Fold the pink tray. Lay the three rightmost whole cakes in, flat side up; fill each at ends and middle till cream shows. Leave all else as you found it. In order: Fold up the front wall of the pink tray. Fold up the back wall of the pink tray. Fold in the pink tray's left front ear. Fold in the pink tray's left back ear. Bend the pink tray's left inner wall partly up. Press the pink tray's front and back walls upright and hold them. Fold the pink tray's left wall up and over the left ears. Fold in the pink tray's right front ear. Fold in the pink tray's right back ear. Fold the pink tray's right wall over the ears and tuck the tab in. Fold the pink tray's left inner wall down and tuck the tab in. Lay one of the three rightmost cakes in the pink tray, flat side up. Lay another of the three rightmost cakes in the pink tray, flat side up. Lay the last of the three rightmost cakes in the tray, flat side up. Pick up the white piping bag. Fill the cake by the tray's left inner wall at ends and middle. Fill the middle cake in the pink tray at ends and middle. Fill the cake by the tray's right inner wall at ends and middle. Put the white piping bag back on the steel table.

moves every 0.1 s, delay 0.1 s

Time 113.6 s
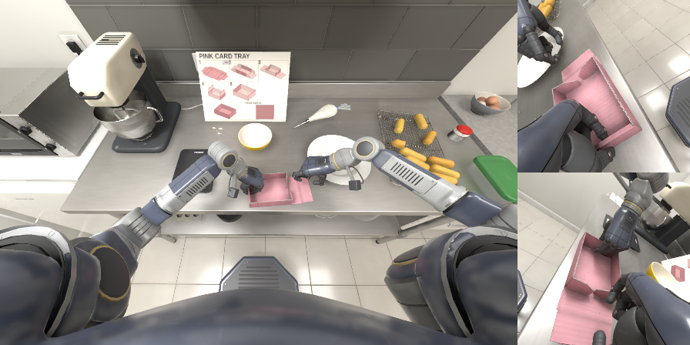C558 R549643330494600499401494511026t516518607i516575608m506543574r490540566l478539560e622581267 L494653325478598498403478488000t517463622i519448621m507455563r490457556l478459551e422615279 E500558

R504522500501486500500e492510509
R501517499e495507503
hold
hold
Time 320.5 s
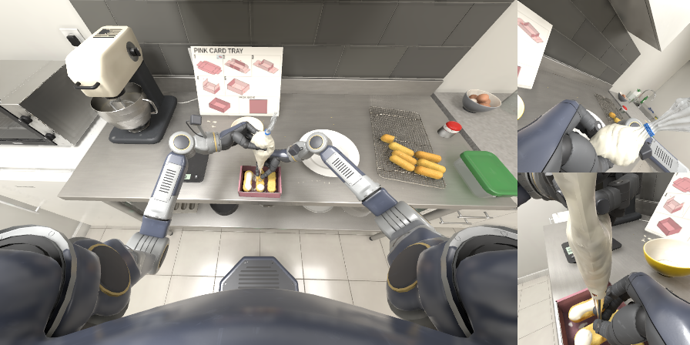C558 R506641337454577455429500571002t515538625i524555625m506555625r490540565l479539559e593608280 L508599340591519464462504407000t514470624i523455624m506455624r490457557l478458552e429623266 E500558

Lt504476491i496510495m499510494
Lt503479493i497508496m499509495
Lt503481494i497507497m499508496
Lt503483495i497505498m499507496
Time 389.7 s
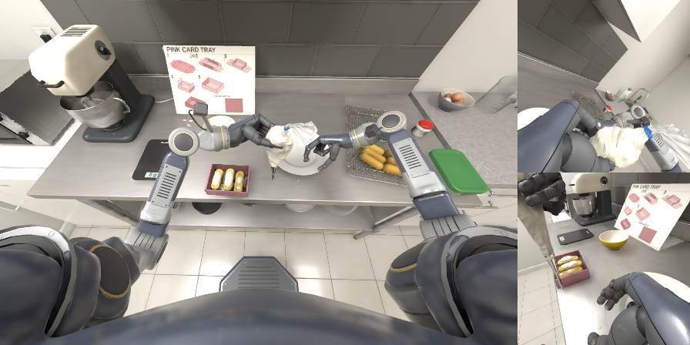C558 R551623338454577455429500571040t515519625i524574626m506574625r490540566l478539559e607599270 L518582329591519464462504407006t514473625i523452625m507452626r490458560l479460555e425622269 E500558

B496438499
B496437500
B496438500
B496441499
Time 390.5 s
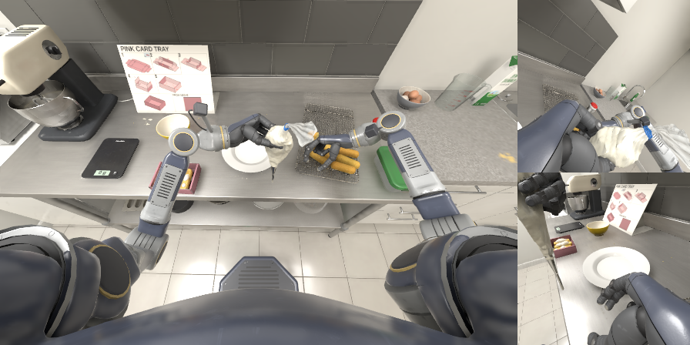C558 R551623338454576455429500571040t515519625i524574626m506574625r490540566l478539559e607599270 L517582329591519464462504407006t514473625i523452625m507452626r490458560l479460555e425622269 E500558

B498465500
B499473500
B499481499
B499488500
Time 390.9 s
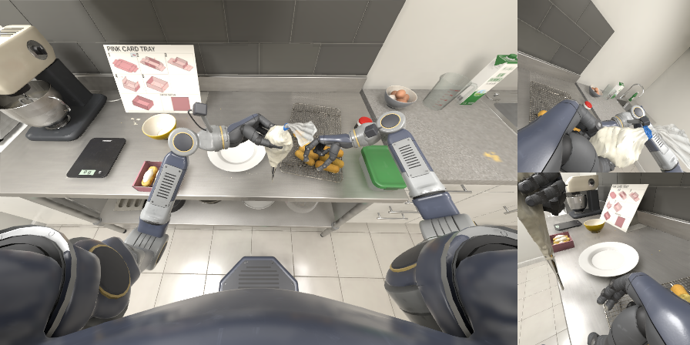C558 R550623338454576455430500571040t515519625i524574626m506574625r490540566l478539559e608599270 L517582329591519464462504407006t514473625i523452625m507452626r490458560l479460555e425622269 E500558

B500495499
B503499491
B508499478
B513497464
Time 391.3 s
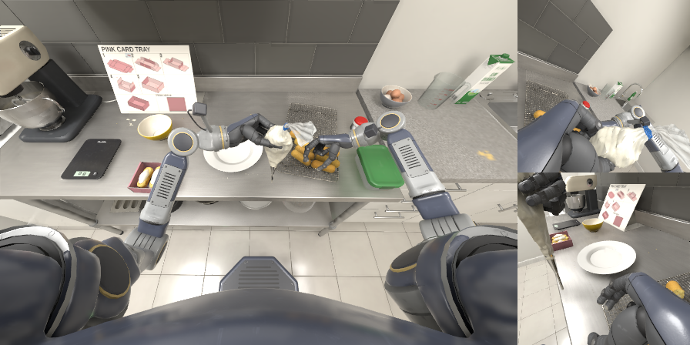C558 R551623338454577455429500571040t515519625i524574626m506574625r490540566l478539559e610599271 L517582329591518464462504407006t514473625i523452625m507452626r490458560l479460555e428622268 E500558

B517495452
R503501501 B520494442
B523493435
B524492430
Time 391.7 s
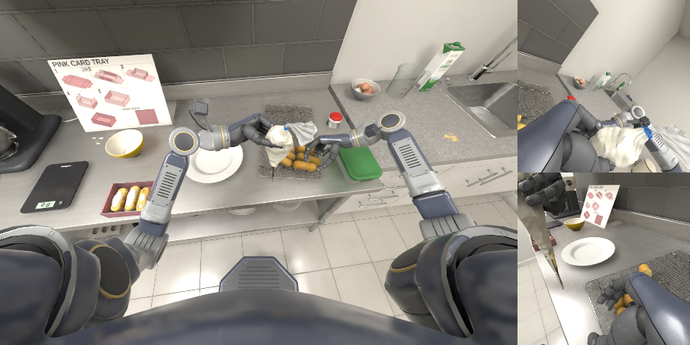C558 R551623338454577455429500571040t515519625i524574626m506574625r490540566l478539559e610599270 L518582329591519464462504407006t514473625i523452625m507452626r490458560l479460555e428621269 E500558

B525492428
B525492428
B523493432
B521494438
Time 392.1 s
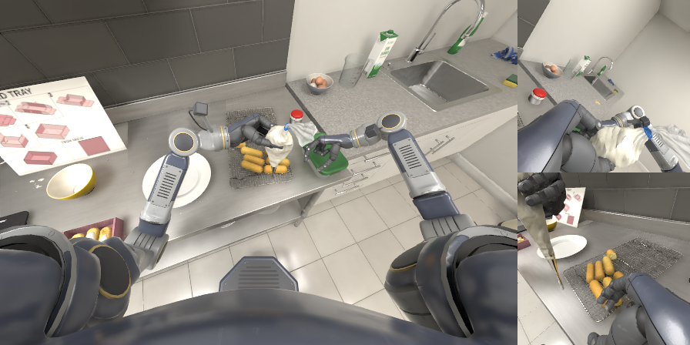C558 R551623338454577455429500571040t515519625i524574626m506574625r490540566l478539559e609599271 L518582329591519463462504407006t514473625i523452625m507452626r490458560l479460555e427621265 E500558

B518495447
B515495457
B510497470
B506499483
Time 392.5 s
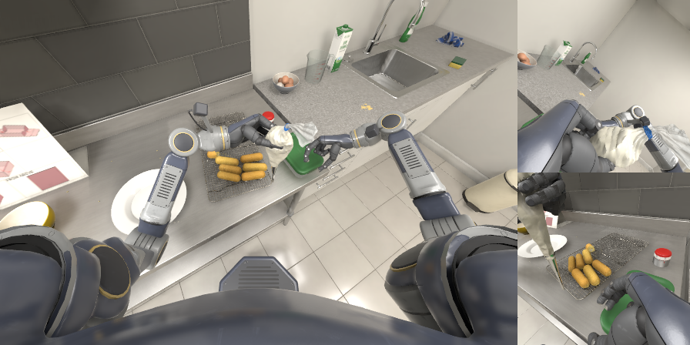C558 R551623338454576455430500571040t515519625i524574626m506574625r490540566l478539559e609599270 L517582328591519463462504407006t514473625i523452625m507452626r490458560l479460555e427622267 E500558

hold
hold
hold
hold
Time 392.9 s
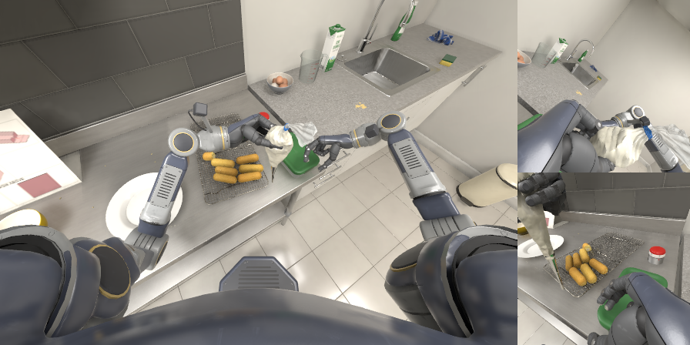C558 R551623338454577455429500571040t515519625i524574626m506574625r490540566l478539559e610599270 L517582328591519464462504407006t514473625i523452625m507452626r490458560l479460555e428622269 E500558

hold
hold
hold
hold
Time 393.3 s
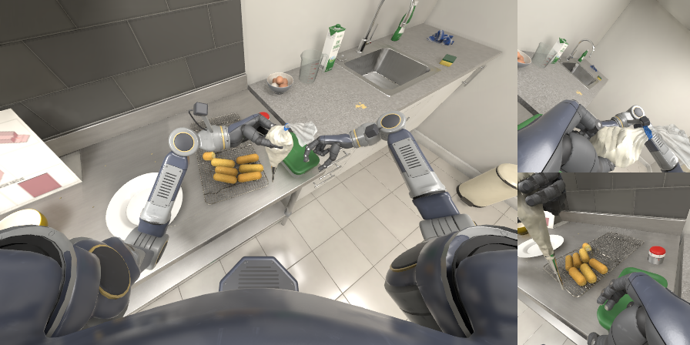C558 R551623338454576455429500571040t515519625i524574626m506574625r490540566l478539559e610599270 L517582329591519464462504407006t514473625i523452625m507452626r490458560l479460555e428621269 E500558

hold
hold
L498499499
L492500501499498502500
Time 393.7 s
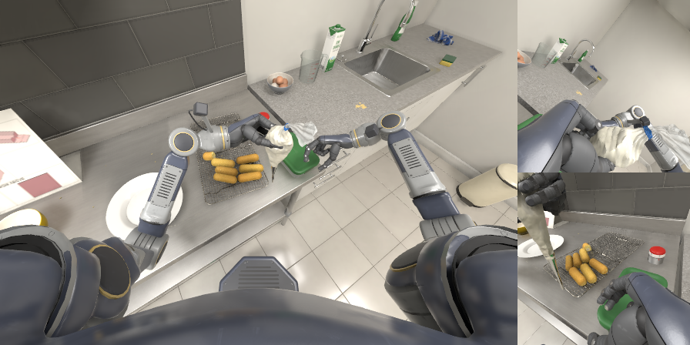C558 R551623338454577455429500571040t515519625i524574626m506574625r490540566l478539559e610599270 L517582329591519464462504407006t514473625i523452625m507452626r490458560l479460555e428622269 E500558

L483500503499496504500
L469501507498494507500
L456502511496491511500
L449502514495489513500
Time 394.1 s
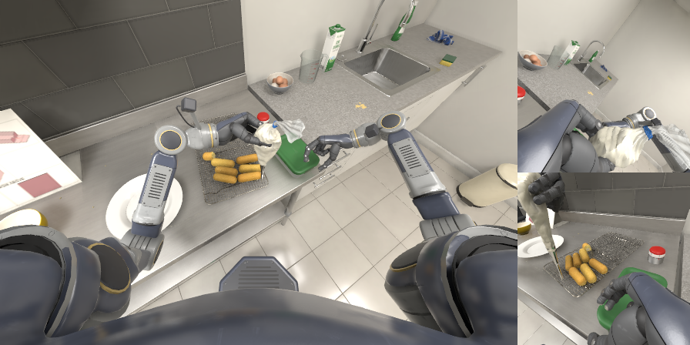C558 R551623338454576455429500571040t515519625i524574626m506574625r490540566l478539559e610599270 L507583332592525470469498405006t514473625i523452625m507452626r490458560l479460555e426621268 E500558

L447502514495489513500e475487504
L447503515495489513500e473485504
L448503515495489513500e474484505
L449503514495489513500e476483505
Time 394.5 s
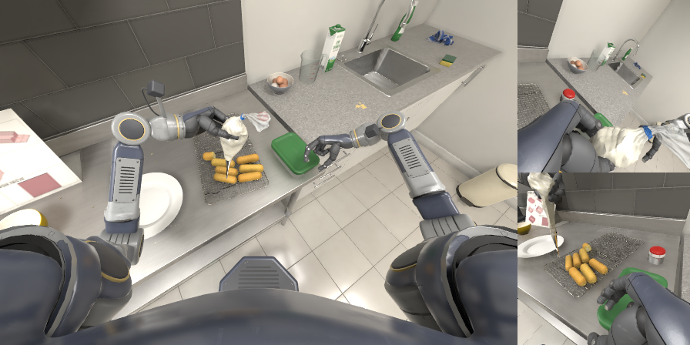C558 R551623338454576455429500571040t515519625i524574626m506574625r490540566l478539559e610599270 L484585339589542483488486402006t514473625i523452625m507452626r490458560l479460555e416616268 E500558

L449502514495489513500e476481505
L449502515495489514500e477480505
L449503515495489514500e478479505
L449503514495489513500e479479504
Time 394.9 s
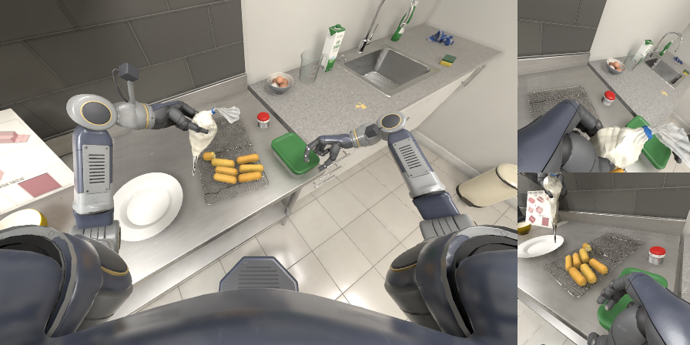C558 R551623338454577455429500571040t515519625i524574626m506574625r490540566l478539559e610599270 L461588347581558494509478403006t514473625i523452625m507452626r490458560l479460555e405609270 E500558

L449502515495489513500e481479504
L450502515496489513500e483478504
L451503515496489513500e484479504
L451505515495489514500e486479505
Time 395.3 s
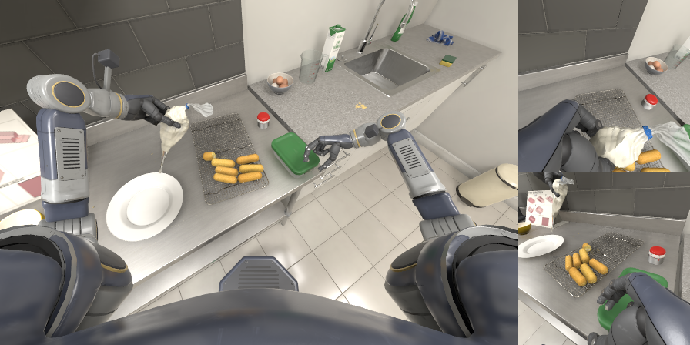C558 R551623338454577455429500571040t515519625i524574626m506574625r490540566l478539559e610599270 L438590354568573502530475408006t514473625i524452625m507452626r490458560l479460555e397599271 E500558

L451507515495488514500e488480505
L451510515495488513500e490483503
L452513514496489513500e492485503
L453515514496490513500e494487504
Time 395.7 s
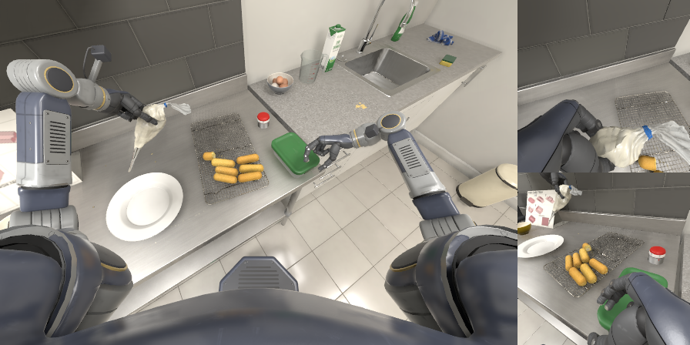C558 R551623338454577455429500571040t515519625i524574626m506574625r490540566l478539559e610599270 L416594362552585507550476417006t514473625i524452625m507452626r490458560l479460555e392591273 E500558

L454518514496489512500e496489506
L455519515496489512500e498489508
L455519515496489513500e499489510
L455520515495489513500e501489512
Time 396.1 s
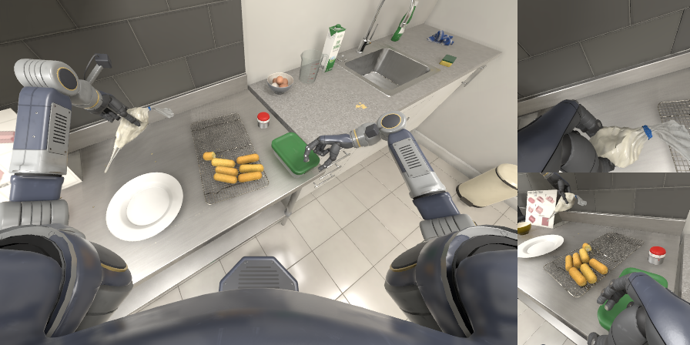C558 R551623338454577455429500571040t515519625i524574626m506574625r490540566l478539559e610599270 L394603369534594507567481428006t514473625i524452625m507452626r490458560l479460555e390586275 E500558

L455519515496490513500e502488515
L455519515496490513500e504488517
L456520515496489512500e507489520
L459524514496490512500e510490522
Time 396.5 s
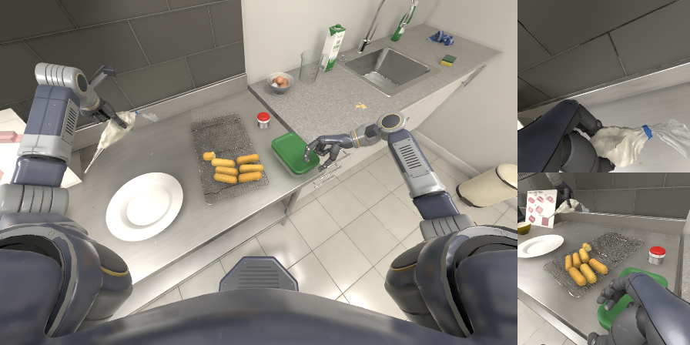C558 R551623338454577455429500571040t515519625i524574626m506574625r490540566l478539559e610599270 L373612376514599504580490441006t514473625i524452625m507452626r490458560l479460555e390581280 E500558

L464528513497491511500
L475534509498494508500
L487540504499497504500
L496543501500498502500
